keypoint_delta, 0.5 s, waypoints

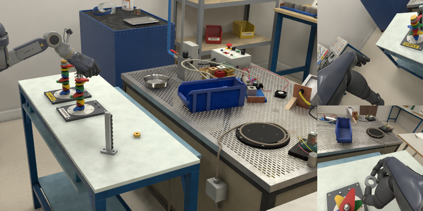R -292 689 1821, 10 91 40, 97 0 -23, 15, tips 17 25 106, 17 67 108, 6 44 67, -10 42 59, -21 41 54. L -728 544 1794, 0 100 0, 5 0 -100, 96, tips 15 12 123, 21 -106 124, 4 -106 125, -13 -107 122, -28 -104 102. Base. Camera 886, 1 41 91, 100 -2 0

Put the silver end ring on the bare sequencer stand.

R445498547504501498495501500t500501499i500497499m500500500r500500500l500500500 L500500500499500500499500500 B500500500
